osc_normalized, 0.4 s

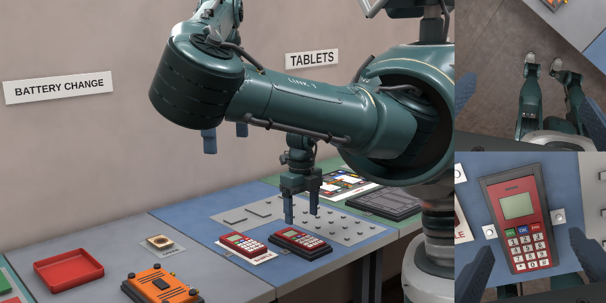R 335 -215 907, 0 0 -100, -44 -90 0, 80. L 328 202 1211, -1 -1 -100, 0 -100 1, 110. Base. Camera -45 920 1401, 45 -86 -26, -89 -45 -4

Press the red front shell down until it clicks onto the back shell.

[-0.037, -0.297, 0.282, 0.000, 0.000, 0.000, -0.46, 0.000, 0.000, 0.000, 0.000, 0.000, 0.000, -1.00, 0.000, 0.000, 0.000]
